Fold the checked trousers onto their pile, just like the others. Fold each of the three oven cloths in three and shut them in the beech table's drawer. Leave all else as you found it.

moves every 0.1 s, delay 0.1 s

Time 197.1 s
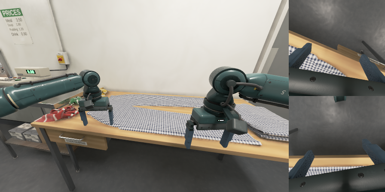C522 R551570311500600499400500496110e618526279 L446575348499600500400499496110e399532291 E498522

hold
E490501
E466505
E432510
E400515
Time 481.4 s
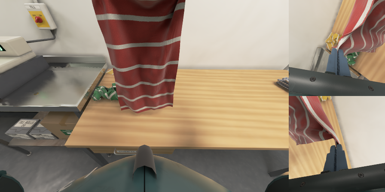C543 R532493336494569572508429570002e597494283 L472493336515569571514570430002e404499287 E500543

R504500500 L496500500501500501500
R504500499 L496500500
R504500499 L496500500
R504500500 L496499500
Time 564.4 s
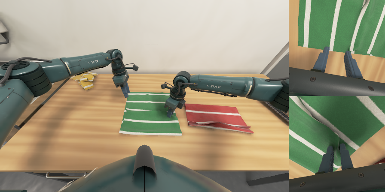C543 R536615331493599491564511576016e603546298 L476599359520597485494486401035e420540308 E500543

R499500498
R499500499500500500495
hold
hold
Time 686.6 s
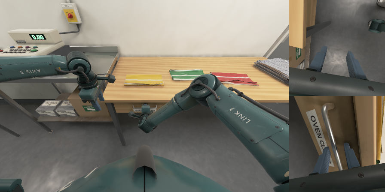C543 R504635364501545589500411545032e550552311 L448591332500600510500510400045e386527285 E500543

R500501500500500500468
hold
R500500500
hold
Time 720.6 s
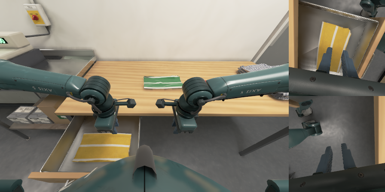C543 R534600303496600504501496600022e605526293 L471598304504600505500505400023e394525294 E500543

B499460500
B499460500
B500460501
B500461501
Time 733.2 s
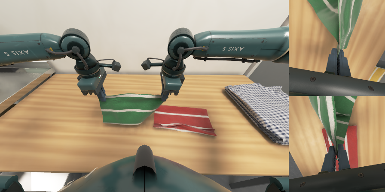C543 R523575324494599510501490600008e596517299 L460574325504599510499510401003e390520287 E500543

R527497493503500499500 L527497493
R519499496502500499500 L519498496502500499500
R510500499 L510500498
hold
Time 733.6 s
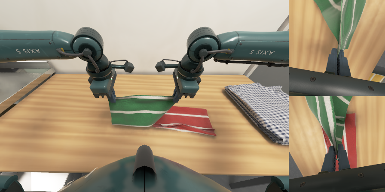C543 R533574322496599515501485599008e606518291 L471573322504599514499514401003e396517292 E500543

L500500500501500500500
hold
hold
hold
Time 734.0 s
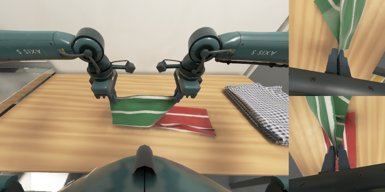C543 R534574322496599514500486599008e607518291 L471573322504599515499515401003e397516292 E500543

B497500500
B488500500
B476501500
B464501500
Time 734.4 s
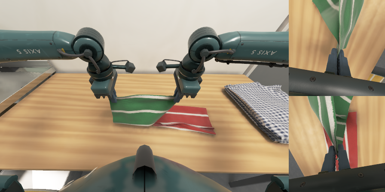C544 R533574321496599514501486599008e607518292 L471573322504599515499515401003e397516292 E500543

B453501499
B444501499
B439502499
B437502500
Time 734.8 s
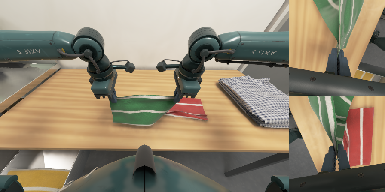C543 R533574322496599514501486599008e607518294 L471573322504599515499515401003e397516295 E500543

B435502500
B436501500
B442501499
B448501499
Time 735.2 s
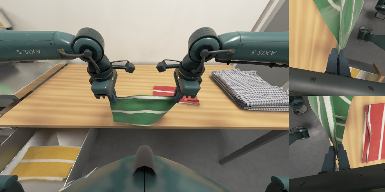C543 R533574322496599515501485599008e607518295 L471573322504599515499515401003e397517295 E500543

B457501499
R500500500 B468501500
B479501500
hold
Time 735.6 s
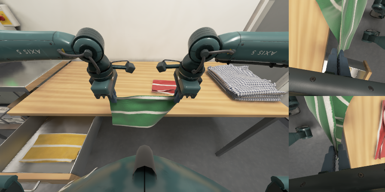C543 R533574322496599515501485599008e607518293 L471573322504599515499515401003e397517293 E500543

B499501500
B501504500
B500507500
B500509500
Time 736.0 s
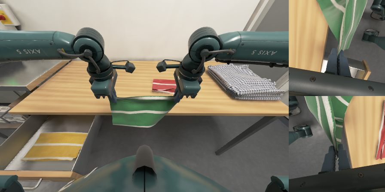C544 R533574321496599514501486599008e607518291 L471573322504599515499515401003e397516292 E500543

B500512500
B500515500
B499517500
B499519500
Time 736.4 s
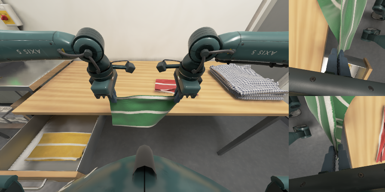C543 R533574321496599514501486599008e608518291 L471573322504599515499515401003e398516292 E500543

B500522500
B500524500
B500526501
B500528501
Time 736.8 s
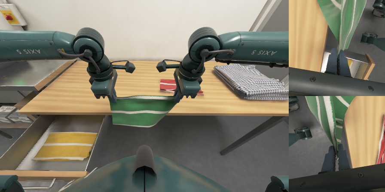C544 R534574321496599514501486599008e608518291 L471573322504599515499515401003e398516292 E500543

B500530500
B500532500
B501534500
B501536500
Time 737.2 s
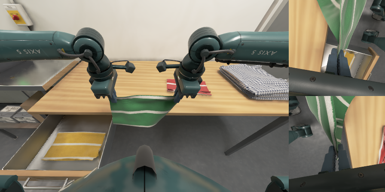C543 R533574321496599514501486599008e609518291 L471573322504599515499515401003e399516292 E500543

B500537500
B500537500
B500538500
B500539500
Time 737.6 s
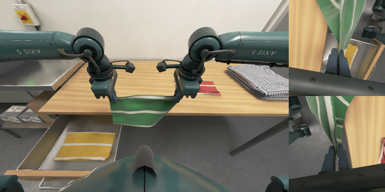C543 R533574321496599514501486599008e609518291 L471573322504599515499515401003e399517292 E500543

B500539501
B500540501
B500541500
B500541500
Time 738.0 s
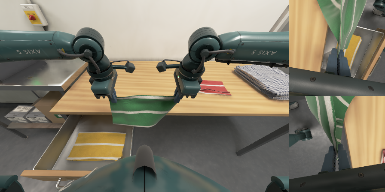C543 R533574321496599514501486599008e609518291 L471573322504599515499515401003e399516292 E500543

B500541500
B500540500
B500540500
B500539501
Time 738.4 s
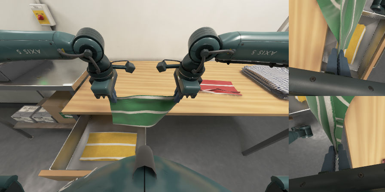C543 R534574321496599514501486599008e609518291 L471573322504599515499515401003e399516292 E500543

B501539501
B501537500
B500536500
B500535500
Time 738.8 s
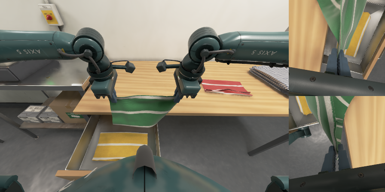C543 R534574321496599514501486599008e609518291 L471573322504599515499515401003e399516292 E500543

B500533500
B500532500
B500529500
B500527500
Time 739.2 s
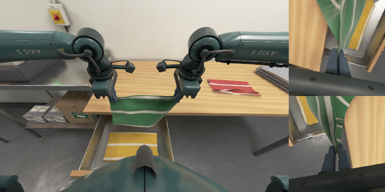C543 R534574321496599514501486599008e609518291 L471573322504599515499515401003e399516292 E500543

B500525500
B500523500
B500522500
B500519501
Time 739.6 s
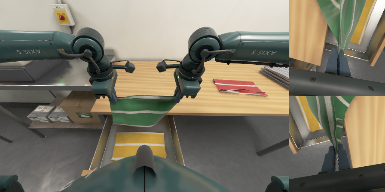C543 R534574321496599514501486599008e608518291 L471573322504599515499515401003e398516292 E500543

B500517501
B500514500
B500511500
B500508500
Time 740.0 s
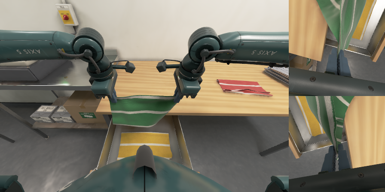C543 R534574321496599514501486599008e608518291 L471573322504599515499515401003e398516292 E500543

B500505500
B500503500
hold
hold
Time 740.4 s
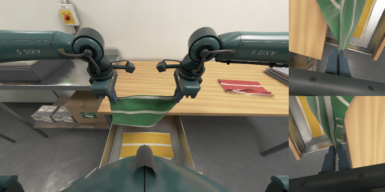C543 R534574321496599514501486599008e607518291 L471573322504599515499515401003e397516292 E500543

hold
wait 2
R501508498501500500500 L501508498501500500500
R501517496503500500500 L501516497503500500500
R502526494504500500500 L502525496504500500500
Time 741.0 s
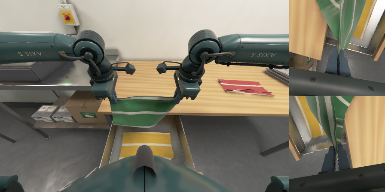C543 R534576321496599516501484599008e607518291 L471575322504599516499516401003e397517292 E500543

R502530494505500500500 L502529496505500500500
R502532495505501500500 L502531496505501500500
R502531497505501500500 L502530498505500500500
R502530499506500500500 L502529500506500500500
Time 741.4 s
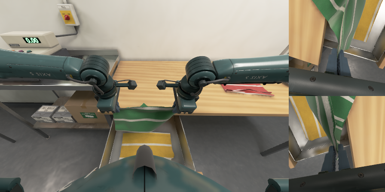C543 R534589319496597523501477597008e609524291 L472588320504597523499523403003e397522294 E500543

R501528501507500500500e500511503 L501528501507500500500
R500526503508500500500 L500526503508500499500
R500524505509500500500 L500524505510500499500e503511504
R500524506510500500500 L500523507510500500500
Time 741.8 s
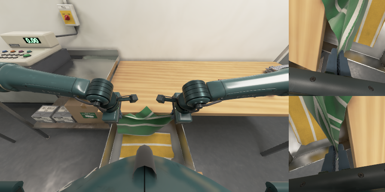C543 R535601319496594533501467594008e609529293 L472600321505594533499533405003e398528296 E500543

R500524508510500500500 L501523508510500500500
R500525511510500500500 L500525511510500500500
R500525514510500500500 L500525513510500500500
R500521513508500500500 L500520513509500500500
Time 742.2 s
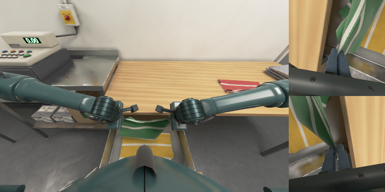C543 R535612323497589546501454589008e608537295 L472610325504589546499546411003e400534298 E500543

R500514511505500500500 L500514510506500499500
R500507506 L500507506503500500500
R500502502501500500500
L500500500
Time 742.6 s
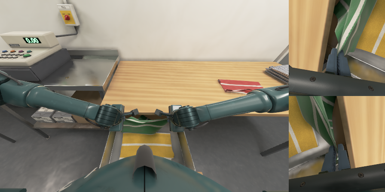C543 R535617327496585552501448585008e606542296 L473615329504585552499552415003e401540299 E500543

hold
hold
hold
hold
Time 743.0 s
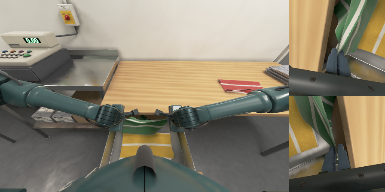C543 R535617327496585552501448585008e606542296 L472615329504585552499552415003e401540299 E500543

hold
hold
hold
hold
hold
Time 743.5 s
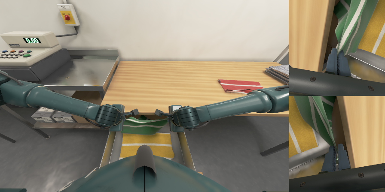C543 R535617327496585552501448585008e606542296 L472615328504585552499552415003e401540299 E500543

hold
R500493495498500500500 L500493496499500500500
R500484490496501500500 L500484491497500500500
R500475487495501500500e505480497 L499475486495500500500e493481495
R500469485493500500500e505476495 L499470485493500500500e494476494
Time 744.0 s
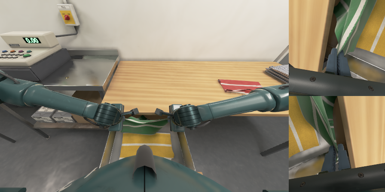C543 R535614325497587550501450587008e607540295 L473612327504586550499551414003e400538299 E500543

R501466486493500500500e506476493 L500466487493501500500e493475492
R500465488493500500500e505477493 L500465489493500500500e495476492
R500465490494500500500e504478493 L499465490494500500500e496479491
R500463492494500500500e503478492 L499464492494500500500e494478490
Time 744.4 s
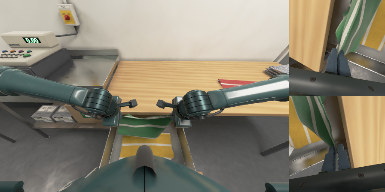C543 R535600319497591541501459591008e609530293 L472598321505591542499542409003e398527296 E500543

R500464493494500500500e503480492 L500464493494500500500
R499463494494500500500e503480492 L500463495494500500500
R500463495495500500500 L500464496495500501500
R500463497496500500500 L500463498496500500500
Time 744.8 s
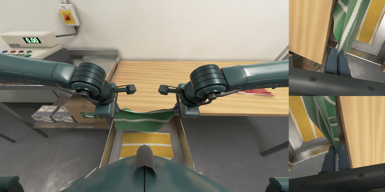C543 R535584316496594534501466594008e610521289 L472582318505594534499534406003e396518292 E500543

R500463500 L500462500498500500500
R500463501501500500500 L499463502500500500500
R500462503 L500463503502500500500
R500462504502500500500 L500462505502500500500
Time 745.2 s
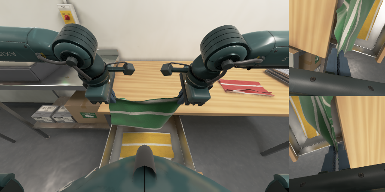C543 R535568316496595531501469595008e611514286 L472566317505595531499531405003e395512288 E500543

R500463505503500500500e497483493 L500463506503500500500e503483492
R500463506503501500500 L500464507503500500500
R501462509505501499500 L500463509505500500500
R500465512507500499500 L501465512507500500500
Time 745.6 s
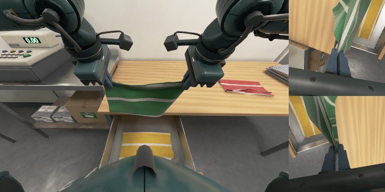C543 R535552318496594535502465594008e610508283 L472550320505594535499535406003e396506285 E500543

R500473511506500500500 L500473512507500500500
R500481508505500500500 L500481510505500500500
R500491505 L500490506
R500497502
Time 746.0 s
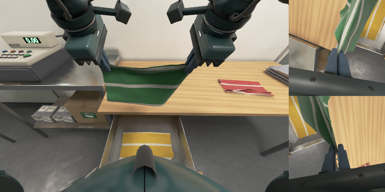C543 R535539322497590543502457590008e608504282 L472538324505590543499543410003e397502284 E500543

hold
hold
hold
hold
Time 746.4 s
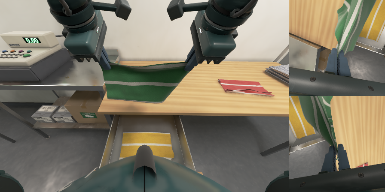C543 R535539323497590543501457590008e608504282 L472537325505590543499543410003e398502284 E500543

hold
hold
hold
hold
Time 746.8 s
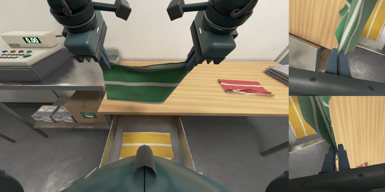C543 R535539323497590543501457590008e608504282 L472537325505590543499543410003e398502284 E500543

hold
hold
hold
hold
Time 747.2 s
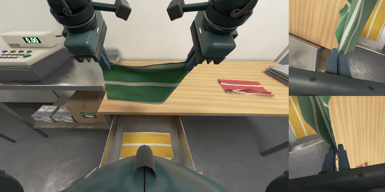C543 R535539323497590543501457590008e608504282 L472537325505590543499543410003e398502284 E500543

hold
R500500508 L500500508501500500500
R500500518501500500500 L500500517
R500501527 L501501526501500500500
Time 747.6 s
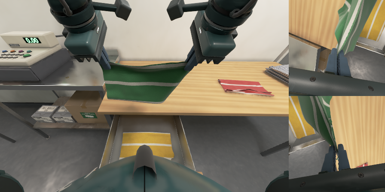C543 R535539324497590544501456590008e608504282 L472537326505590544499544410003e398502284 E500543

R500501532502500500500e494502507 L501501532502499500500
R501500535e494502507 L501501534502499500500e509501508
R500500535502500501500e494503508 L501500535503500500500
R500501534502500501500 L501500534
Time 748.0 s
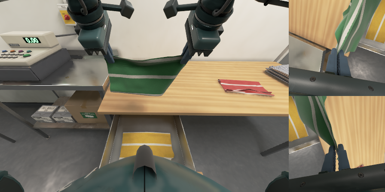C543 R535539337497589545501455589008e605505286 L472537338505589545499545411003e401503288 E500543

R500501534502500500500 L501501534502500500500
R500502534502500500500 L501502534502500500500
R500502534502500500500 L501502533503500500500
R501502533502500500500 L501501533
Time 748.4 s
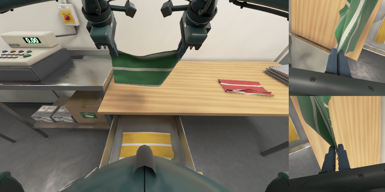C543 R535540352496588547502453588008e601507290 L473538353505588547499547412003e406505292 E500543

R500502532503500500500 L501502533502500500500
R500503535503500500500 L501504535503500500500
R500505537502500500500 L501506537503500500500
R501508539502500500500 L500507539503500500500
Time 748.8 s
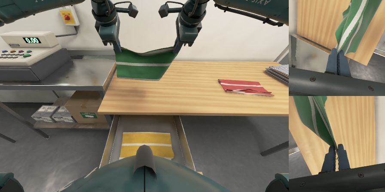C543 R535541366496586550501450586008e596509295 L473539368504587550499550413003e411507297 E500543

R500510540503500500500 L501510540503500500500
R500512539503500500500 L501512539503500500500
R500514536503500500500 L501514536503500500500
R500516530503500500500 L500515530504500500500
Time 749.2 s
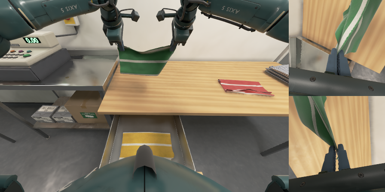C543 R535545383497585553501447585008e588513301 L473543384504585553499553415003e420512303 E500543

R500517524503500500500 L500517524
R500519516 L501519516502500499500
R500522509 L501522509
R500527504e503510501 L500527504
